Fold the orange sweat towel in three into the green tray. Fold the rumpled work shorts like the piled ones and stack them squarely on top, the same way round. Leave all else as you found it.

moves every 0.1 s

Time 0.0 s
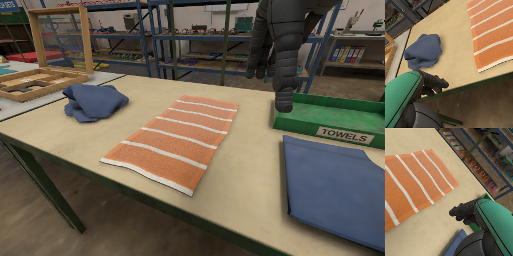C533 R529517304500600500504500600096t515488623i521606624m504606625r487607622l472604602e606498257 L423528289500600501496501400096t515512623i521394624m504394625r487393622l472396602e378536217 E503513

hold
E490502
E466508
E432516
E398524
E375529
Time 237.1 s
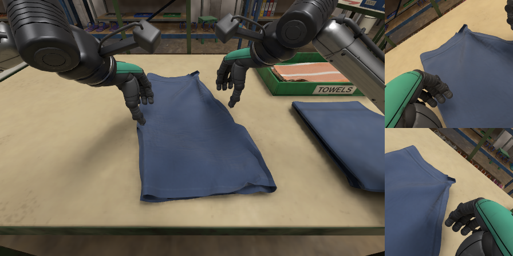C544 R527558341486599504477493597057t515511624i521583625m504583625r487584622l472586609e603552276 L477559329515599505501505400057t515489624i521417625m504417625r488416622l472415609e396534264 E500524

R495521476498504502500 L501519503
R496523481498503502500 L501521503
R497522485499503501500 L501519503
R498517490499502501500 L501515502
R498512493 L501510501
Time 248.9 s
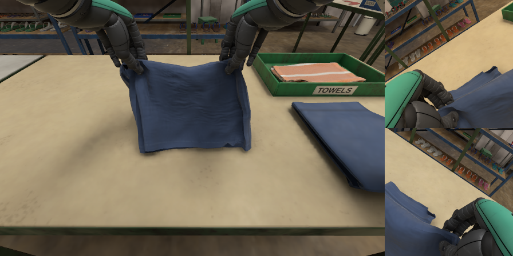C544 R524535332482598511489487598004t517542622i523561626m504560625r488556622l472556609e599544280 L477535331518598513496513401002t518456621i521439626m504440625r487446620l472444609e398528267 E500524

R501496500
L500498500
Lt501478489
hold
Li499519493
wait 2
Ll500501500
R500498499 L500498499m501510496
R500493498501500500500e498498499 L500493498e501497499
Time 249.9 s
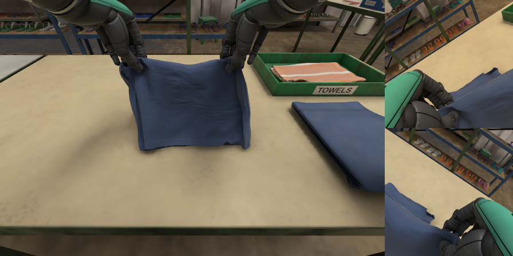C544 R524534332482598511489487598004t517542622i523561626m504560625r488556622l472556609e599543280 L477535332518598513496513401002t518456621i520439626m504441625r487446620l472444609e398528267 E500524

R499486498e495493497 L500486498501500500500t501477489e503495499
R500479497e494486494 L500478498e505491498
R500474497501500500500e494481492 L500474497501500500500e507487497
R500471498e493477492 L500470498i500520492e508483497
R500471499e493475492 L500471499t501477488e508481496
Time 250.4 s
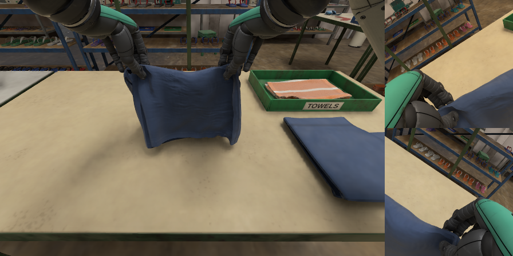C541 R524535337481597513489485598004t517542622i523561626m504560625r488556622l472556609e596548284 L477535336518597514496515401002t518456622i521438626m504441626r488446620l472445609e401535272 E500524

R500473500e495475492 L500473500l501501500e507480495
R500476500e496476491 L501476500m501511495e505480494
R500478500e497477491 L500477500e504480494
R500478499e497478492 L500477500e504480494
R500479500e497479492 L500479500e504482494
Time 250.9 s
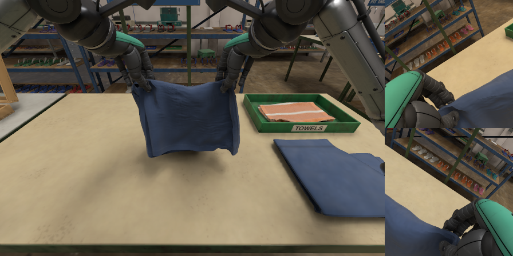C536 R524539345482597513489485598004t517542622i523561626m504560625r488556622l472556609e594552287 L477539344518597514496515401002t519456622i523438626m505440626r488446620l473446609e404540277 E500524

R500478500e496479493 L500478500e505481495
R500478500e496479493 L501479500e505482495
R500480500e496480493 L501479499e505482495
R500479500e496479493 L500479500e505482495
R500479500e496479493 L500478500e505482495
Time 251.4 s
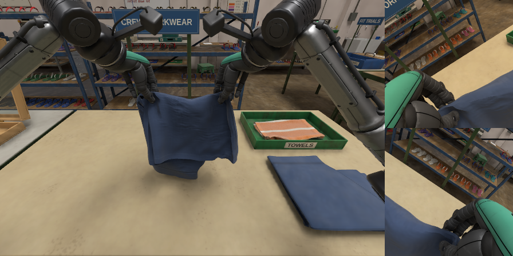C533 R523542352482597512489485598004t517542622i523561626m504560625r488556622l472556609e592555290 L477542351517598514496514401002t519456622i523439626m505440626r488446620l473446609e407545281 E500524

R500479500e495479494 L500479500e506483496
R500480500e495481494 L500479500e506484496
R500481500500500500500e494482494 L500482501e507486496
R500486501e495484493 L500486501e506488496
R500492501499500500500e495492495 L500492501499500500500e506496498
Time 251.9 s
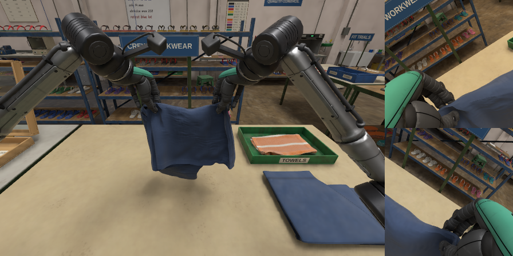C530 R523547358481597512489485598004t517542622i523561626m504560625r488556622l472556609e589559293 L477547357517598514496514401002t519456622i523439626m505440626r488446620l473446609e410551285 E500524

R500498500e496500499 Le505502500
hold
hold
R500497500
hold
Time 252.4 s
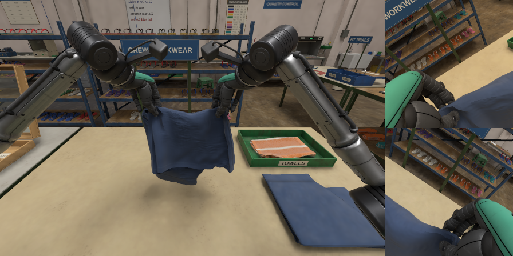C530 R523548358481598511489487598004t517542622i523561626m504560625r488556622l472556609e588561292 L477548358517598512496513401002t519456622i523439626m505441626r488446620l473446609e411553286 E500524

hold
hold
hold
hold
hold
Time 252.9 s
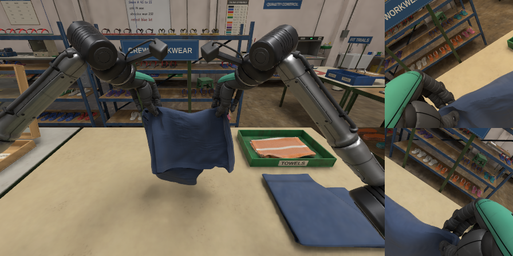C530 R523548359481598511489486598004t517542622i523561626m504560625r488556622l472556609e588561293 L477548358517598513496513401002t519456622i523439626m505441626r488446620l473446609e411553286 E500524

hold
hold
hold
hold
hold
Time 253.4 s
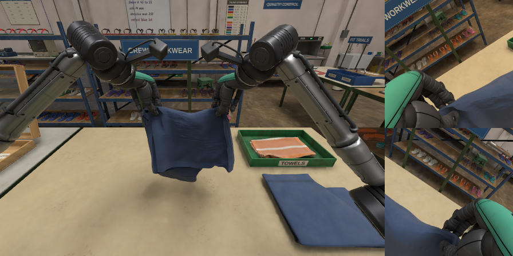C530 R523548359481598511489486598004t517542622i523561626m504560625r488556622l472556609e588561293 L477548358517598513496513401002t519456622i523439626m505441626r488446620l473446609e411553286 E500524

hold
hold
hold
hold
hold
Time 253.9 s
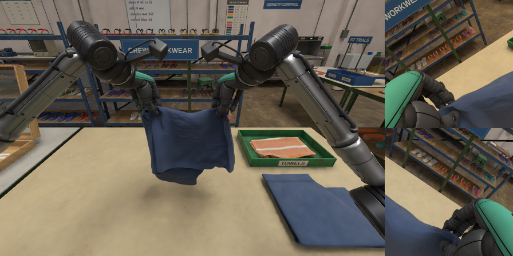C530 R523548359481598511489486598004t517542622i523561626m504560625r488556622l472556609e588561293 L477548358517598513496513401002t519456622i523439626m505441626r488446620l473446609e411553286 E500524

hold
hold
hold
hold
hold
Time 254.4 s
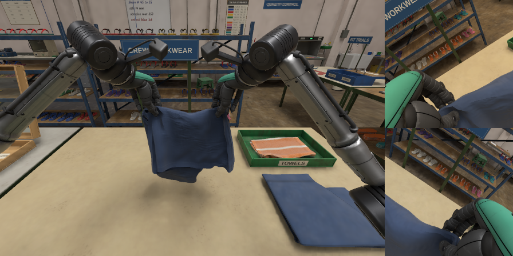C530 R523548358481598511489486598004t517542622i523561626m504560625r488556622l472556609e588561293 L477548358517598513496513401002t519456622i523439626m505441626r488446620l473446609e411553286 E500524

hold
hold
hold
hold
B499495500
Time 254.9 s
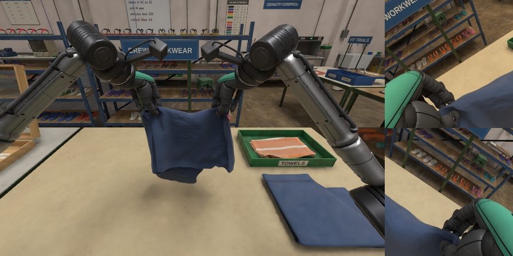C530 R523548358481598511489486598004t517542622i523561626m504560625r488556622l472556609e588561293 L477548358517598513496513401002t519456622i523439626m505441626r488446620l473446609e411553286 E500524

B499489500
B498480500
B497473500
B496466500
B496460500
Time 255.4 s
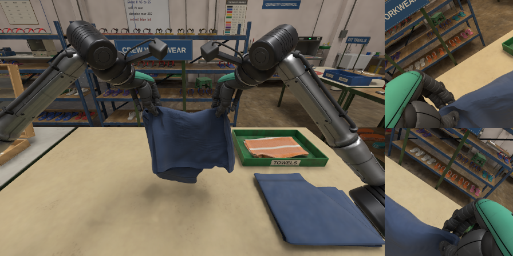C530 R523548358482598511489486598004t517542622i523561626m504560625r488556622l472556609e588561293 L477548358518598513496513401002t519456622i523439626m505441626r488446620l473446609e411553286 E500524

L501499499 B495454499
B494449499
B493445500
B493441500
B493438500
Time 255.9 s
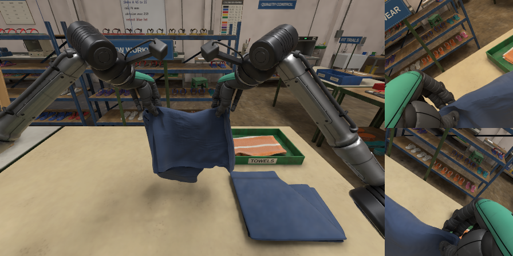C530 R523548358482598511489486598004t517542622i523561626m504560625r488556622l472556609e588561293 L477548358518598513496513401002t519456622i523439626m505441626r488446620l473446609e411553286 E500524

B493437500
B493436500
B493436500
B493436499
B493438500
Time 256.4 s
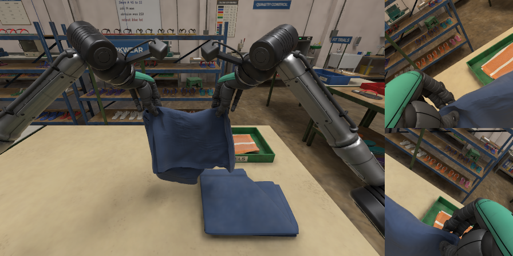C530 R523548358481598511489486598004t517542622i523561626m504560625r488556622l472556609e588561293 L477548358517598513496513401002t519456622i523439626m505441626r488446620l473446609e411553286 E500524

B493441500
B494445500
B494449499
B495454499
B496460500
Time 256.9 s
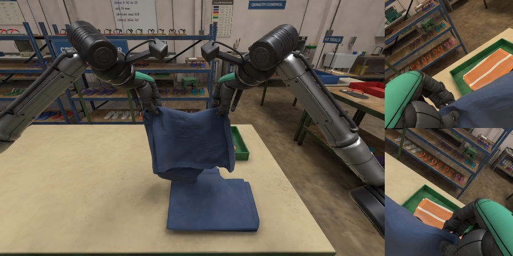C530 R523548358481598511489486598004t517542622i523561626m504560625r488556622l472556609e590561293 L477548358517598513496513401002t519456622i523439626m505441626r488446620l473446609e413553286 E500524

B497467500
B497474500
B497481500
B498488500
hold
